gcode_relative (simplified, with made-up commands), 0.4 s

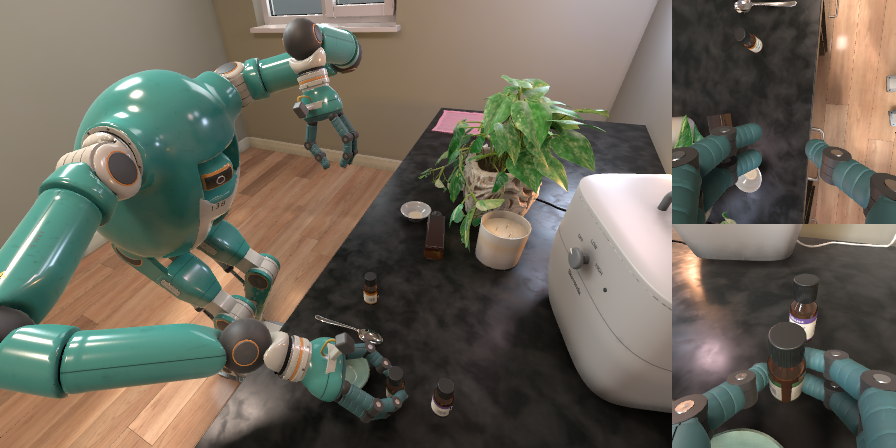R 646 -376 32, 84 22 -50, 27 -96 3, 20, tips 0 -18 145, 12 19 147, -12 19 145. L 466 -26 223, 26 -23 -94, -94 17 -30, 34, tips 0 26 145, 12 -25 147, -12 -25 146. Camera 675 -627 552, -27 74 -62, 96 28 -8

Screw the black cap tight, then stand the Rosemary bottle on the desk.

T1 G91 G1 X-0.1 Y-0.4 Z-0.4 A0.0 B0.0 C0.0 S5.5
T1 M100 (thumb) 0.0 -15.4 10.8
T1 M100 (index) 0.0 11.8 5.8
T1 M100 (middle) 0.0 12.1 6.0
